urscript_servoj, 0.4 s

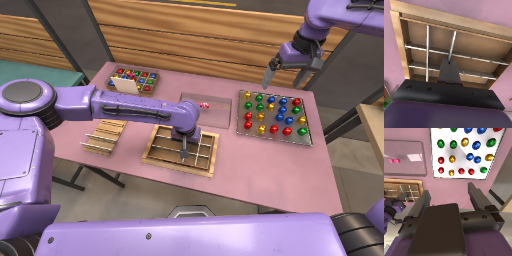R joints 152 44 30 97 -22 -95 56, 502 -304 1104, 0 0 -100, 0 -100 0, 94. L joints 97 21 71 110 -66 -85 98, 395 8 887, 2 0 -100, 25 97 0, 2. Torso joints 758. Base. Head -2 58. Camera 119 -3 1460, 53 -2 -85, -3 -100 0
servoj([2.6481, 0.7653, 0.5306, 1.7015, -0.3923, -1.6612, 0.9788]) # right
rq_move(0) # right
servoj([1.6955, 0.3741, 1.2311, 1.9246, -1.1487, -1.4837, 1.7139]) # left
rq_move(250) # left
set_torso([0.758])
set_base([0.000, 0.000, 0.0000])
set_head([-0.0346, 1.0108])

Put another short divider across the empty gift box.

servoj([2.6463, 0.7638, 0.5314, 1.6979, -0.3906, -1.6624, 0.9776]) # right
servoj([1.6689, 0.3664, 1.2283, 1.8973, -1.1526, -1.4805, 1.6938]) # left
rq_move(255) # left
set_base([0.000, 0.000, 0.0003])
